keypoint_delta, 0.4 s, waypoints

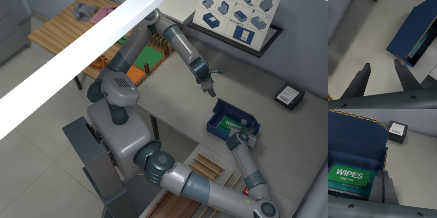R 326 1461 896, 44 64 63, 83 -4 -55, 2. L 137 1328 1076, 28 92 26, 10 25 -96, 63. Base. Camera 1598, -7 81 58, 100 8 0

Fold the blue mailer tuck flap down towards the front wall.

R500500500505502497497502502 L546479501453509485509510481 B500500500
